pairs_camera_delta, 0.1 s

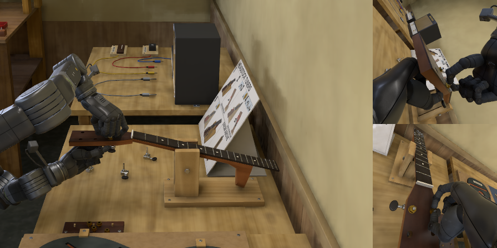R -214 44 1607, -1 92 39, 94 15 -31, 0, tips 17 35 106, 24 56 108, 6 44 66, -10 42 59, -22 41 53. L -225 63 1621, 97 -24 -10, 0 39 -92, 5, tips 15 -32 124, 16 -59 126, 7 -45 63, -10 -43 56, -22 -42 51. Base. Camera 865, 2 -92 -39

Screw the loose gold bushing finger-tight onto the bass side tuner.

R: position x=+1 y=+1 z=+0 rotation rx=+0.1 ry=-0.4 rz=-0.1 grip=+4 thumb thumb_x=+1 thumb_y=-3 thumb_z=+0 index index_x=+1 index_y=+2 index_z=+0 middle middle_x=+0 middle_y=+0 middle_z=+0 ring ring_x=+0 ring_y=+0 ring_z=+0 little little_x=+0 little_y=+0 little_z=+1 | L: position x=+0 y=-2 z=+0 rotation rx=+0.1 ry=+0.0 rz=-0.1 grip=-5 thumb thumb_x=+5 thumb_y=-19 thumb_z=-7 index index_x=+3 index_y=+17 index_z=-6 middle middle_x=+0 middle_y=+0 middle_z=+1 ring ring_x=+0 ring_y=+0 ring_z=+0 little little_x=+0 little_y=+0 little_z=+0 | base forward=+0 left=+0 turn_left=+0.0
